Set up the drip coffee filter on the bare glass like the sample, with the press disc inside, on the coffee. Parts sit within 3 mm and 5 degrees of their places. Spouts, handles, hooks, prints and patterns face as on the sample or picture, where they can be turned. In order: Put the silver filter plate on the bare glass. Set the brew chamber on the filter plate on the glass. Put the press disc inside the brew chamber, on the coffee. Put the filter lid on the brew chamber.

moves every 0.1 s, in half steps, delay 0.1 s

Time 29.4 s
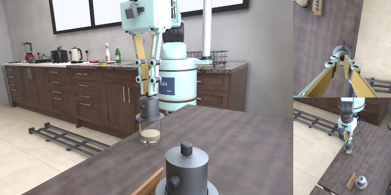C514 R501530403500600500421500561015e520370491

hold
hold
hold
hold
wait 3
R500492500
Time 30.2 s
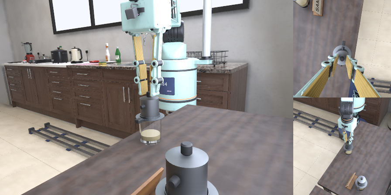C514 R501530403500600500421500561030e520370491

R501480502500500500510
R501460504
R503444510500500500520
R506428521
R509422535500500500517
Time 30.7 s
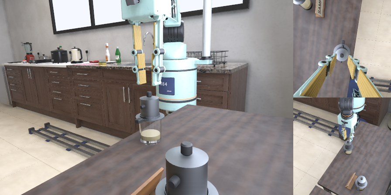C514 R501518405500600500421500561050e522362498

R509426541
R510438543502500499511
R507456533
R506474521
hold
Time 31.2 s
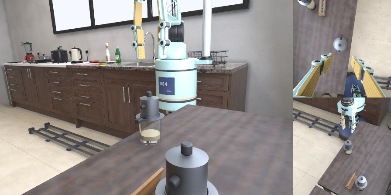C514 R503503415500600498421501561070e525351511

R501500502
hold
hold
hold
hold
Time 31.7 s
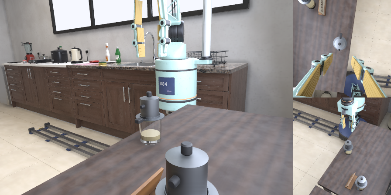C514 R503503415500600500421500561070e525351510

hold
hold
hold
hold
hold
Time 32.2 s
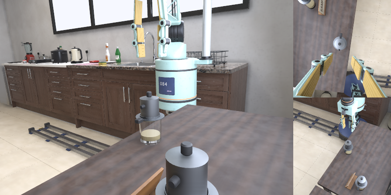C514 R503503415500600500421500561070e525351510

hold
hold
hold
hold
hold
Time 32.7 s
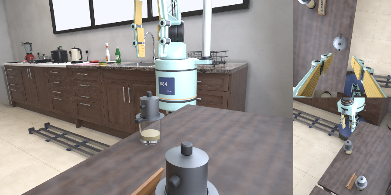C514 R503503415500600500421500561070e525351510

done
